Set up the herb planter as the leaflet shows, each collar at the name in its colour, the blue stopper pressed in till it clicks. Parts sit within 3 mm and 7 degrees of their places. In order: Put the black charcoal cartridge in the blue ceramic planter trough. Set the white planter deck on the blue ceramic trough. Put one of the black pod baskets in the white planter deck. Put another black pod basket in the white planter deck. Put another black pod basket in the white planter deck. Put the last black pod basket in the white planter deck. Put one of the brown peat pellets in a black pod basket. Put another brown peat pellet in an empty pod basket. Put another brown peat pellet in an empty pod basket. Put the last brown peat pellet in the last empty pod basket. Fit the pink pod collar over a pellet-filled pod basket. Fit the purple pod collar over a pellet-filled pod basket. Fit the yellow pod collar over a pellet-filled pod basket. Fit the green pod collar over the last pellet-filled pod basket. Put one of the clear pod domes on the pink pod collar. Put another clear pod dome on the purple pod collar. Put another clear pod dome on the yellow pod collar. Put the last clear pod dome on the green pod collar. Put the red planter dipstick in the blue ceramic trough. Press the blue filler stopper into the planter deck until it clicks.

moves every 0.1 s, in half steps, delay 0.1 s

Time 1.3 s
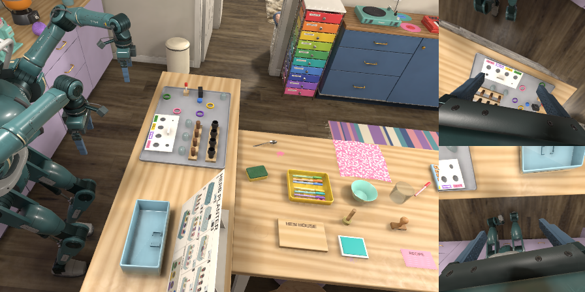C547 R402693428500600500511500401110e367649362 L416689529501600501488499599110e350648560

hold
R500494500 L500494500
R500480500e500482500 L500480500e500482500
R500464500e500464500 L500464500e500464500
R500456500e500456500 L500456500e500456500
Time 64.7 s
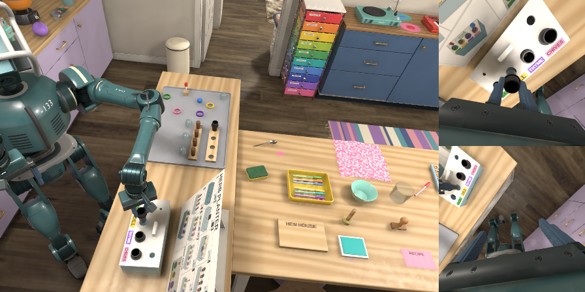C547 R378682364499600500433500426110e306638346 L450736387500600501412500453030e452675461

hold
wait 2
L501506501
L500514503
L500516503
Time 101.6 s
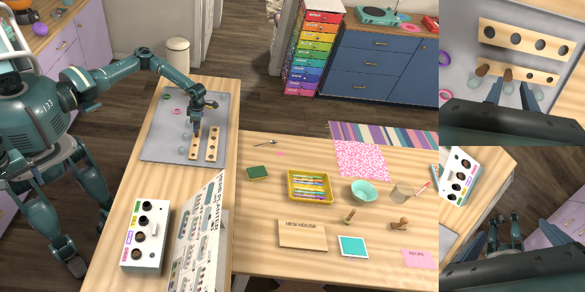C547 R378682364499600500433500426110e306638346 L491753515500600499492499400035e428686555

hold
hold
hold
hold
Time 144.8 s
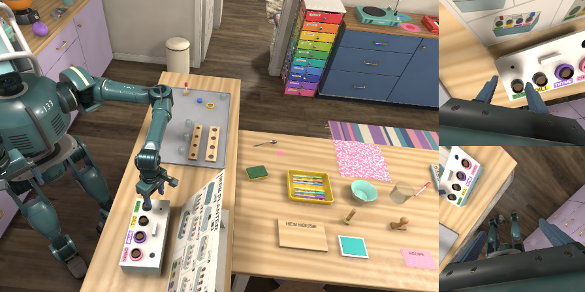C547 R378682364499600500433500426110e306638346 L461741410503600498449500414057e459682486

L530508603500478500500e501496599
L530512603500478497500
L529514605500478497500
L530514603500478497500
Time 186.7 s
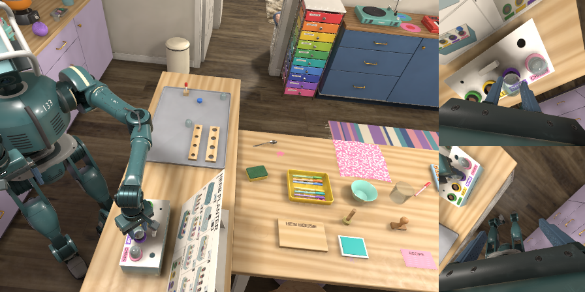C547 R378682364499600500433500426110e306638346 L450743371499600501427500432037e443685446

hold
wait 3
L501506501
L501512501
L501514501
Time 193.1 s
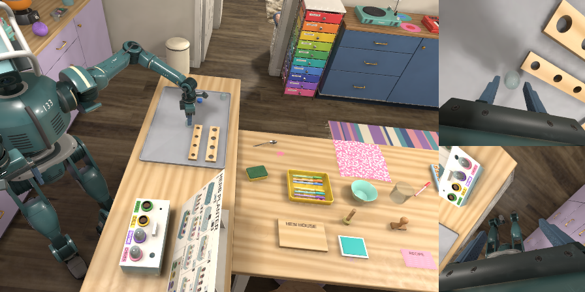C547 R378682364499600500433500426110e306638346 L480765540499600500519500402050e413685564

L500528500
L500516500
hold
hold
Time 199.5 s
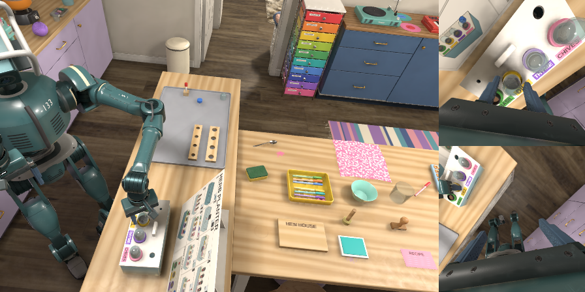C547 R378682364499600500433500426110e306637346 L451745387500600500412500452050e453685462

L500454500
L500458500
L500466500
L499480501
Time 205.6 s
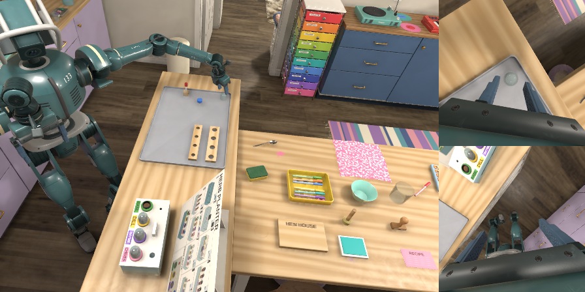C547 R381682405500600500434500425110e309638387 L525757602523595520565500424050e440687588

L503502506501498499500
hold
hold
hold
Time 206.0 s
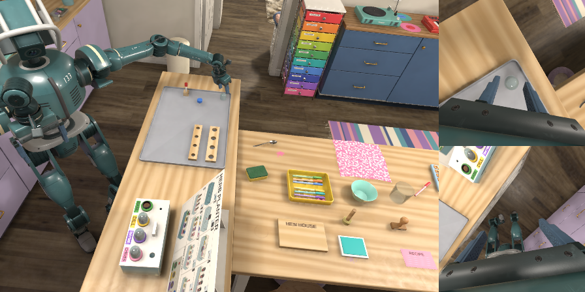C547 R381682405499600500434500425110e309638387 L526758602524595520566500425050e440687588

hold
L500516497
L501532493
L503538494499500501500
L501536499
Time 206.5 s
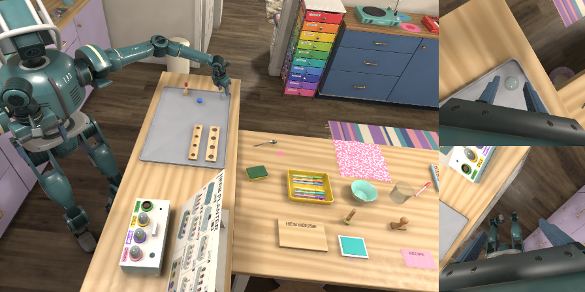C547 R381682405499600500434500425110e309638387 L526761602524595520566500424050e441688587

L500534500
L499528501
L500516500
hold
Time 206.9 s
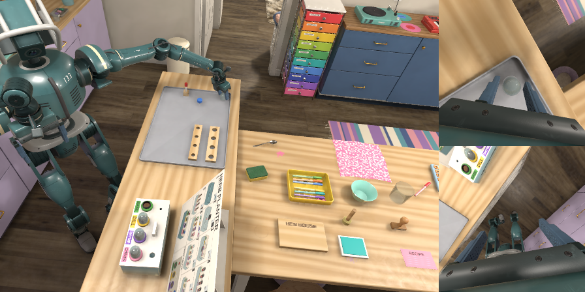C547 R381682405499600500434500425110e309638387 L526768602523595520566500424050e443690584

hold
hold
hold
L500500500500500500484
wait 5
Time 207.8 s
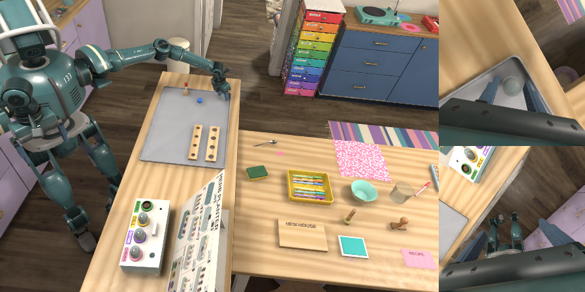C547 R381682405499600500434500425110e309638387 L526769602523595520565500424045e443690584

hold
hold
L498492493500502500500
L495476485500504500500
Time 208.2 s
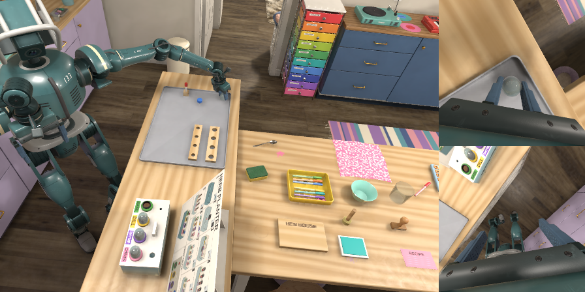C547 R381682405499600500434500425110e309638387 L526769602523595520565500424036e443690584

L487470464500510500500
L476478437500516500500
L468486416500522500500
L466488407500524500500
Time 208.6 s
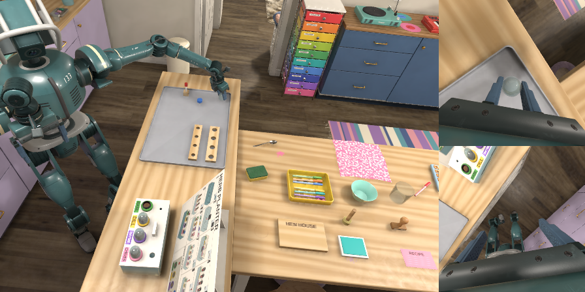C547 R381682405499600500434500425110e309638387 L523764593525595518560500420036e439687589

L465486402500524500500
L463486401500526500500
L463488401499526501500
L463488401500526503500
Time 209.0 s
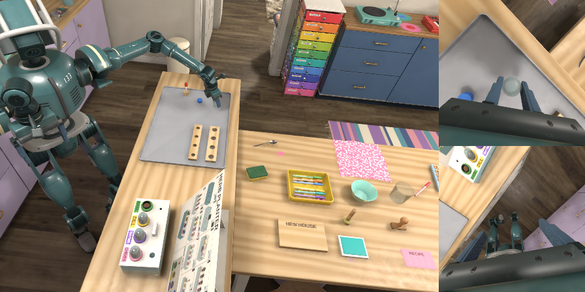C547 R381682405499600500434500425110e309638387 L515761572528595514543500410036e434685593

L463488398500526500500
L463488398500526500500
L463488401499526501500
L463488401499526501500
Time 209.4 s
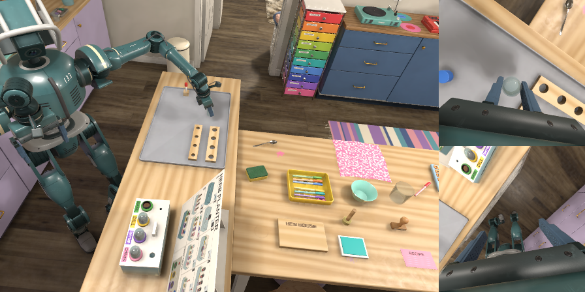C547 R381682405499600500434500425110e309638387 L506758547530595507522500403036e436686591

L463488401499526501500
L463488401500526500500
L462486400500526500500
L462486400500526500500e535504459
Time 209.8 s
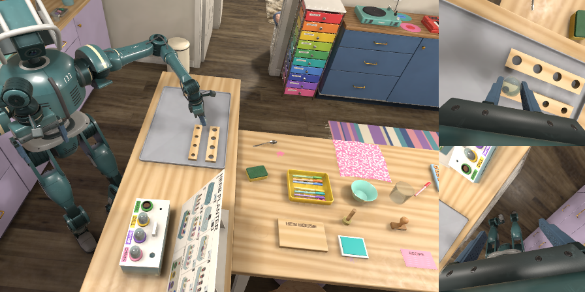C547 R381682405499600500434500425110e309638387 L499755528531595502505500400036e440687587

L463488401499526501500e538502453
L463488401499526501500e537506447
L462488400500524500500e537506445
L462486400500524500500
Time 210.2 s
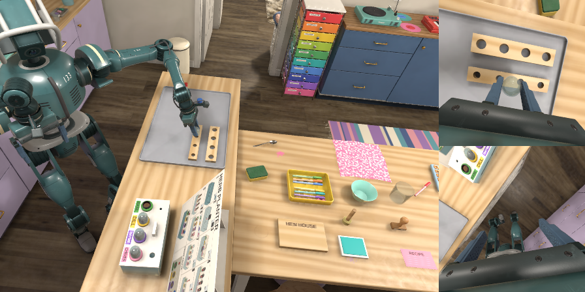C547 R381682405499600500434500425110e309638387 L490752503530595495483500401036e450689574

L462486400499526501500
L463486401499526501500
L463488401500526500500
L462486400500526500500
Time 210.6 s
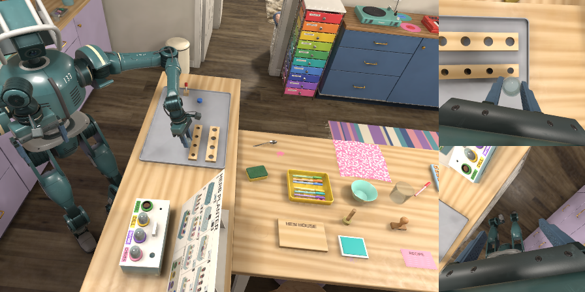C547 R381682405499600500434500425110e309638387 L483750483528595490467500406036e456689563

L462486400500526500500
L462486400500526500500
L462488403499526501500e511496415
L462486403497526500500e505494415
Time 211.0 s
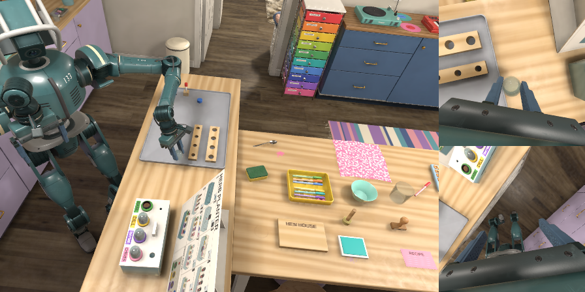C547 R381682405499600500434500425110e309638387 L474747461526595485449501414036e460690544

L462486400499526499500e500494411
L460488401500526500500e495498408
L460488401500526500500e489496411
L460486401497526500500
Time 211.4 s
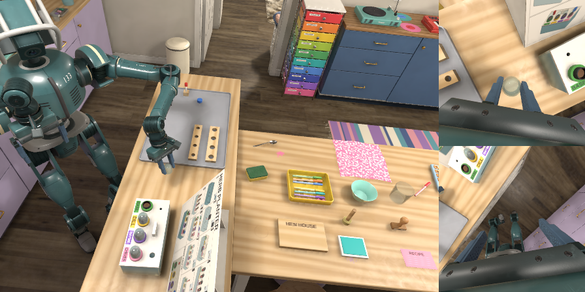C547 R381682405499600500434500425110e309638387 L466744439522595480433500426036e461689525

L462488403497524500500
L462488403500524500500
L465494408500524500500
L468498419497522500500
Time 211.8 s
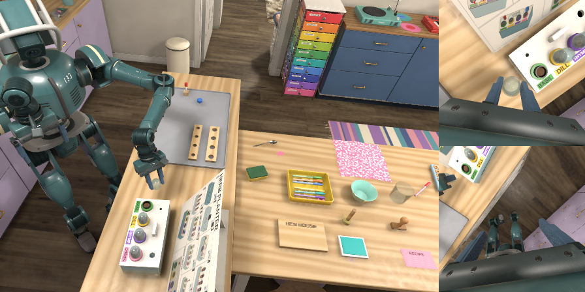C547 R381682405499600500434500425110e309638387 L458741418518596476420500440036e455688505

L475504439497516500500
L484504458499512499500
L492504473
L497502489500502500500
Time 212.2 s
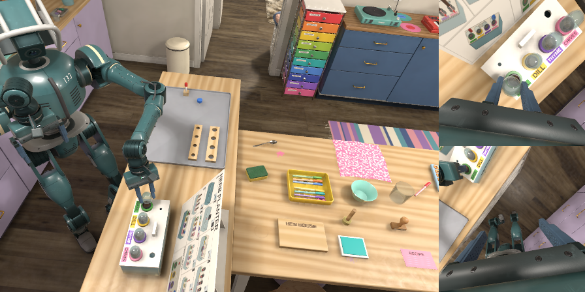C547 R381682405499600500434500425110e309638387 L452741403515595474412500452036e448689492

hold
hold
hold
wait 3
L501508499
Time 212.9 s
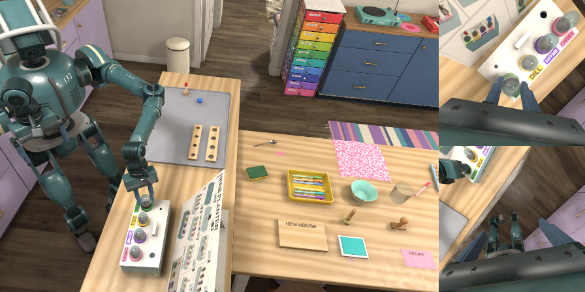C547 R381682405499600500434500425110e309638387 L451742402514595474412500452036e448689491

L501514499
L501514499
L500512500
L499516499
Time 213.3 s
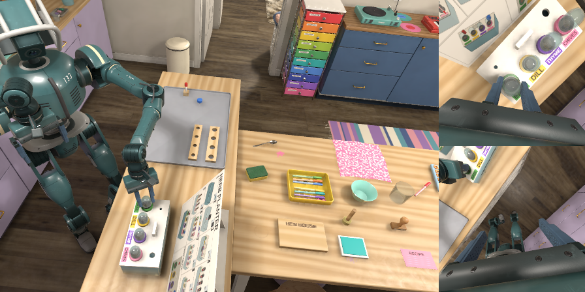C547 R381682405499600500434500425110e309638387 L452744402514595474412500452036e448690491

L499520499
L500514500
hold
hold
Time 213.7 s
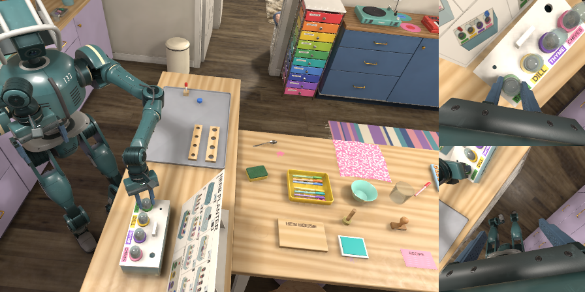C547 R381682405499600500434500425110e309638387 L452747401514595474412500452036e448692491

hold
L500500500500500500514
hold
hold
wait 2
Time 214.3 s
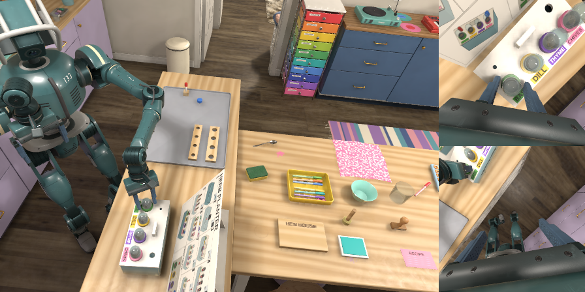C547 R381682405499600500434500425110e309638387 L452747402514595474412500452050e448692491

hold
L500488500
L500468500
L502452504
L503446511500498500500
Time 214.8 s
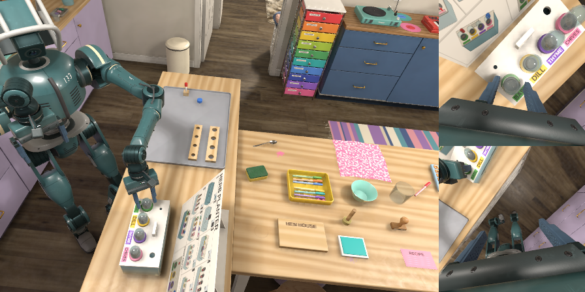C547 R381682405499600500434500425110e309638387 L452744402514595474412500452050e448690491

L504458531503492500500
L507478558503488500500
L511496583503482503500
L513504601504478504500
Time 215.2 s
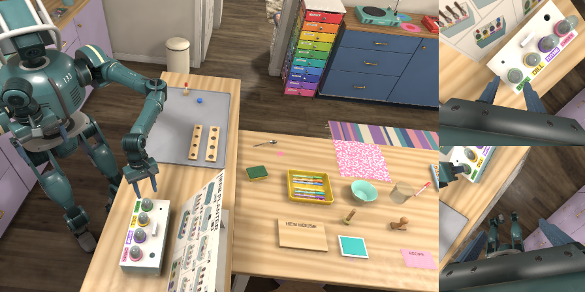C547 R381682405500600500434500425110e309638387 L452735409516596475415501448050e452686497

L512506608504478504500
L512506611506476503500
L512508611506476503500
L512508611504476504500
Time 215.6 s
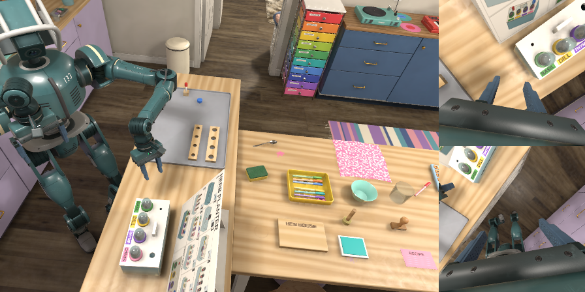C547 R381682405499600500434500425110e309638387 L455736435518597481426500432050e460686521

L512508611504476504500e510494599
L510508610504476504500
L510508610504476504500
L512508611504476504500
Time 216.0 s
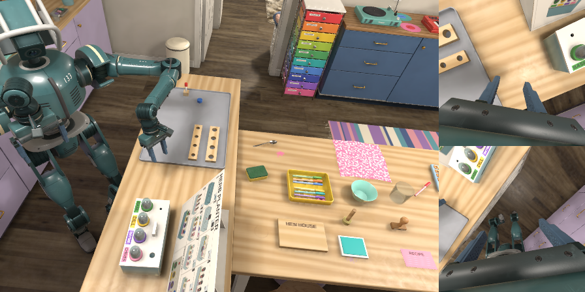C547 R381682405499600500434500425110e309638387 L457738456518597486438500422050e461686537

L512508611503476506500
L510508610503476506500
L510508610504476504500
L512508608504478504500
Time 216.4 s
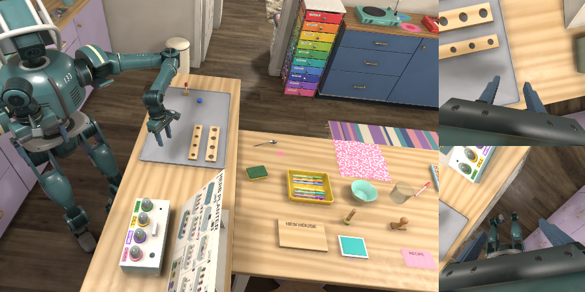C547 R381682405499600500434500425110e309638387 L460739483517598491455500411050e455687566

L512508608503478506500
L512506608503476506500
L510506610503476506500
L509506609502476504500
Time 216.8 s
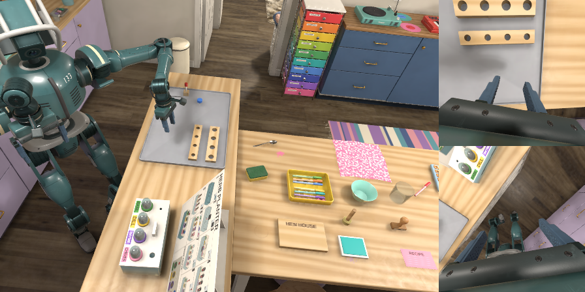C547 R381682405499600500434500425110e309638387 L462741507514599496472500404050e441686586

L510506607502476504500
L510506607502478504500
L512506608502476504500e420496554
L510506607500476506500e423500546
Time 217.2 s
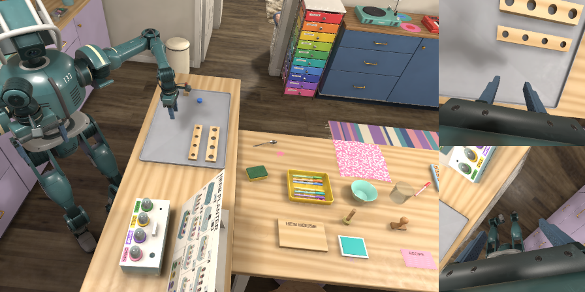C547 R381682405499600500434500425110e309638387 L464742528512599498487500401050e428684598

L510506607500476506500e425498537
L510508607502476504500e433496528
L510508607502478504500
L510506607500478506500
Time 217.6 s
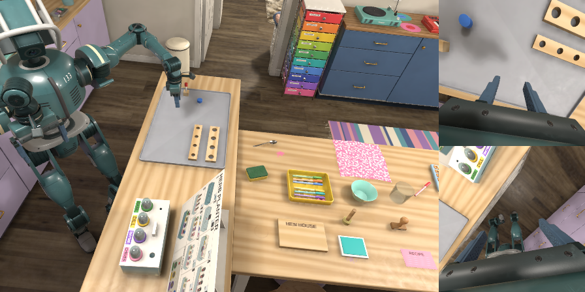C547 R381682405499600500434500425110e309637387 L466744552508600500506500400050e411684607

L510506610500476506500
L510506607500476503500e458500510
L512506606500476503500e466504507
L512506606499476504500e480502504
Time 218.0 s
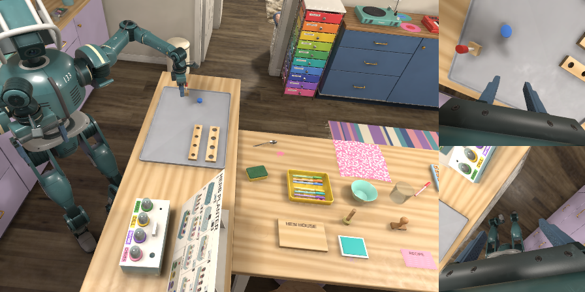C547 R381682405499600500434500425110e309637387 L468745576504600501523500403050e400683610

L510506599499478504500e490502502
L508506586500482503500e493502502
L507506569500486503500
L505504548500490503500
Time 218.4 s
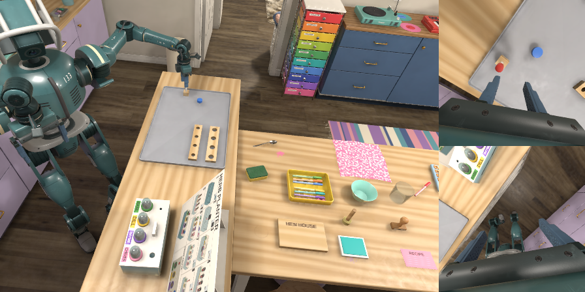C547 R381681405500600500434500425110e309637387 L470747600501600500540500408050e396683611

L504502528501494501500
hold
L501500501
L500500500
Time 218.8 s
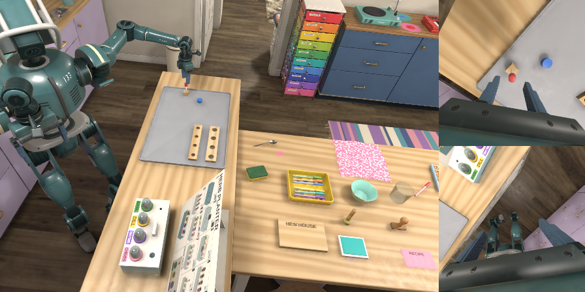C547 R381682405499600500434500425110e309637387 L471747605500600500543500410050e397683611

hold
hold
L500518500499498499481
L503534500
L503536500
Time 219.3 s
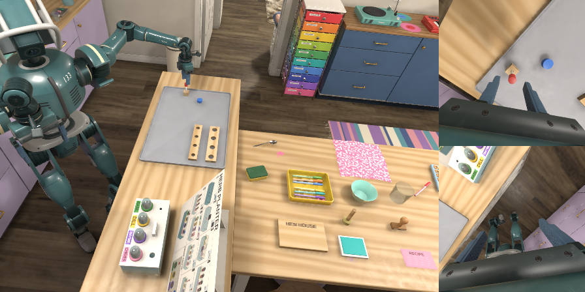C547 R381682405499600500434500425110e309637387 L471750605500600500544500410045e397683611

L501528499
L500516500
hold
hold
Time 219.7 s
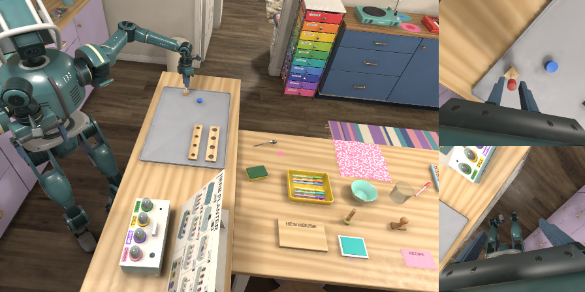C547 R381682405499600500434500425110e309637387 L471755605500600500544500410031e398684610

hold
hold
L500500500500500500484
hold
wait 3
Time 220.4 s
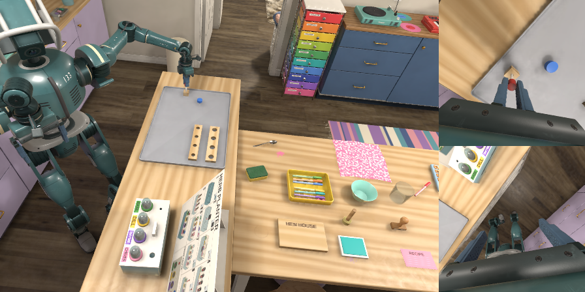C547 R381682405499600500434500425110e309637387 L471755605500600500544500410017e398684610

hold
L500490500
L500476500e497502500
L500464500e493502502
L500460500
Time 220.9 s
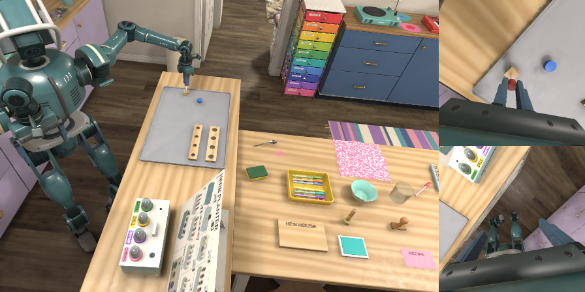C547 R381682405499600500434500425110e309637387 L471752605500600500544500410017e397684611

L500464500
L497472500
L500480500
hold
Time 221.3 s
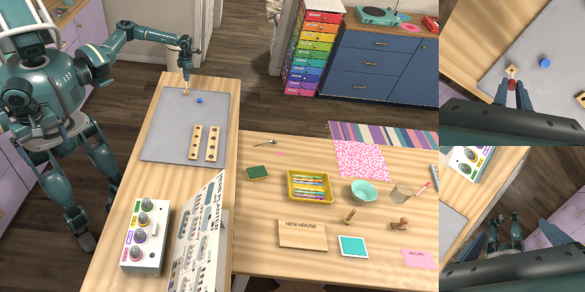C547 R381682405499600500434500425110e309637387 L471745605500600500544500410017e397683611

L500498500
hold
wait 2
B502498497
B508492488
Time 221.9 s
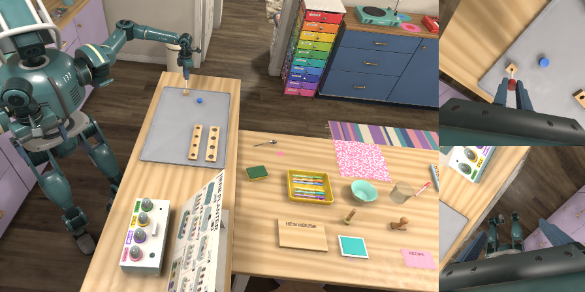C547 R381682405499600500434500425110e309637387 L471743605500600500544500410017e397682611

B516484475
B523476463
B528471455
B531468451
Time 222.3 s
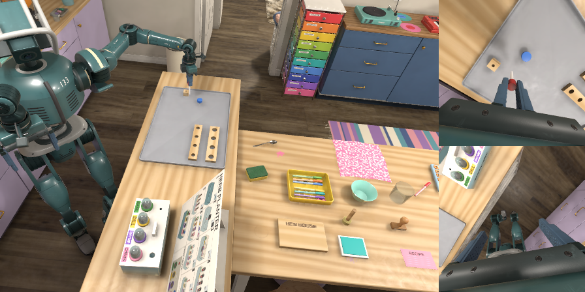C547 R375681394499600500429499430110e302637380 L479744587500600499538499407017e404682597

B531468451
B528470454
B524475461
B518482471
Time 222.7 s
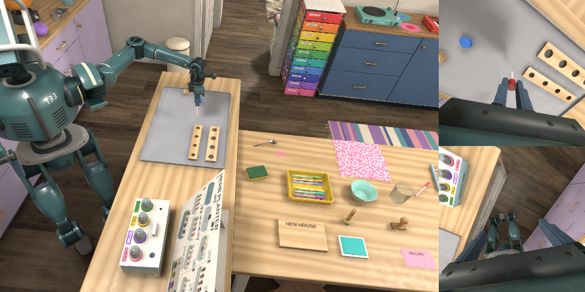C547 R359682369500600500419500441110e285637367 L490743545500600500524500403017e419682567

B510490484
hold
hold
hold
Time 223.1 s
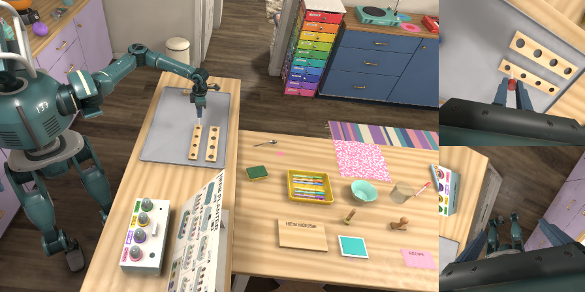C547 R352682361500600500416500446110e278637363 L493743529500600500518500402017e423682555

hold
hold
hold
hold
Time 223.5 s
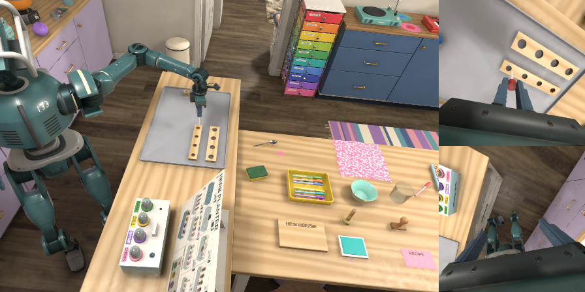C547 R352682361500600500416500446110e278637363 L493743530500600500518500402017e423682555

L493498475500506500500
L488494445500512500500
L484490423500516500500
L481488409500520500500
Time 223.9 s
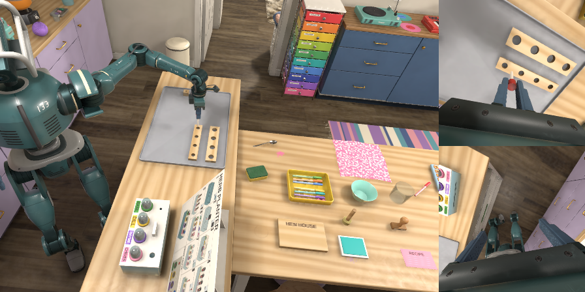C547 R352682361499600500416500446110e278637363 L491743522500600500513500401017e424682554

L476490402500522500500e532506483
L475490401500522500500
L477488400499522501500
L477488400499524501500
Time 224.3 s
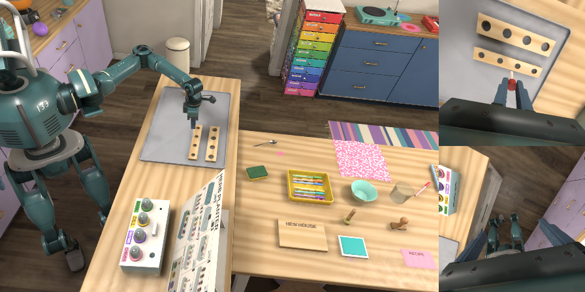C547 R352682361499600500416500446110e278637363 L486740500501600500496500400017e432682550

L477490400500524500500
L477490400500522500500e553508457
L477488400499522501500e556510451
L477488400499522501500e557510444
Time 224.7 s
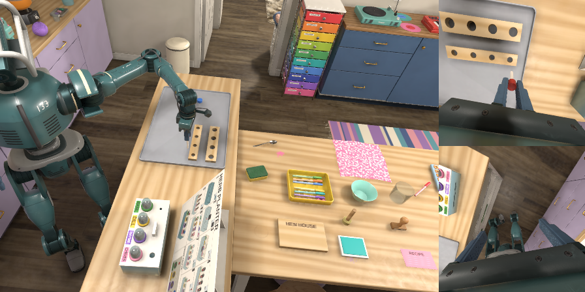C547 R352682361499600500416500446110e278637363 L482738481500600500480500402017e441682543

L477488400500522500500
L477490400500522500500
L477488400499522501500
L477490400499522501500
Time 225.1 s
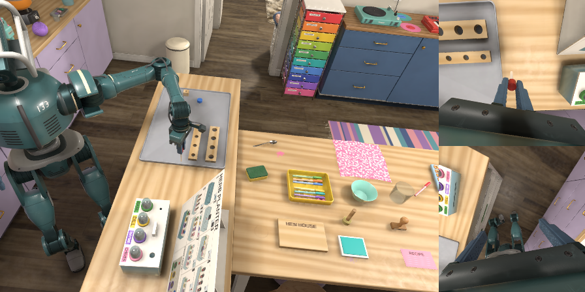C547 R352682361499600500416500446110e278637363 L477735459500600500464500407017e453684530

L477490400500522500500
L477488400500522500500
L477488400500522500500
L477490400499522499500
